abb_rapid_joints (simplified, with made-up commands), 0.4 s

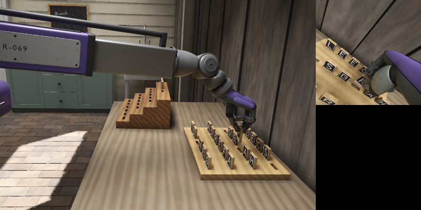R joints -15 83 183 -15 -42 23, 818 191 92, 10 0 -99, 99 0 10, 4, tips 16 39 122, 22 59 122, 4 57 124, -9 31 78, -18 32 70. Torso joints 658. Base. Camera 526 -543 382, 5 96 -29, 100 -4 3
MoveAbsJ [-15.3,83.4,183.0,-15.4,-42.4,22.9], v10, fine, tool0;
g_MoveTo 3.7;
Set_thumb [15.7,39.0,122.0];
Set_index [21.9,58.9,121.6];
Set_middle [3.9,56.6,123.9];
Set_ring [-8.8,31.3,77.9];
Set_little [-18.3,32.2,70.2];
Set_torso [658.0];
Set_base [0.0,0.0,0.0];

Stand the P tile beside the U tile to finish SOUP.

MoveAbsJ [-22.3,87.4,155.7,-22.1,-47.2,31.2], v300, fine, tool0;
g_MoveTo 0.0;
Set_thumb [15.4,49.2,118.3];
Set_index [21.6,55.2,120.5];
Set_middle [4.3,50.1,121.1];
Set_ring [-8.9,31.2,76.9];
Set_little [-17.9,32.5,70.9];
Set_base [-0.1,0.0,0.0];
